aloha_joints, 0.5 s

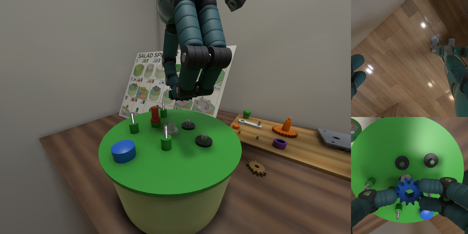R joints 112 53 -84 118 107 -80 -99, 357 -70 177, 0 0 -100, -100 -9 0, 23, tips 0 -22 130, 12 18 131, -12 18 131. L joints 90 128 -56 127 -56 101 -63, 233 419 302, 1 0 -100, -1 -100 -1, 112, tips 0 65 146, 12 -64 147, -12 -64 147. Torso joints 478. Base. Head -14 24. Camera 198 -22 216, 89 -22 -41, -24 -97 0
[1.573, 2.225, -0.969, 2.211, -0.976, 1.761, -1.103, 0.89, 0.000, 0.065, 0.146, 0.012, -0.064, 0.147, -0.012, -0.064, 0.147, 1.950, 0.931, -1.461, 2.065, 1.868, -1.399, -1.726, 0.18, 0.000, -0.022, 0.130, 0.012, 0.018, 0.131, -0.012, 0.018, 0.131, 0.478, 0.000, 0.000, 0.000, -0.244, 0.421]

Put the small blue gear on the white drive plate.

[1.576, 2.230, -0.968, 2.210, -0.973, 1.761, -1.107, 0.89, 0.000, 0.066, 0.146, 0.012, -0.064, 0.147, -0.012, -0.065, 0.147, 1.945, 0.842, -1.482, 2.022, 1.835, -1.369, -1.808, 0.07, 0.000, -0.017, 0.127, 0.012, 0.013, 0.129, -0.012, 0.014, 0.129, 0.477, 0.000, 0.000, 0.000, -0.244, 0.421]
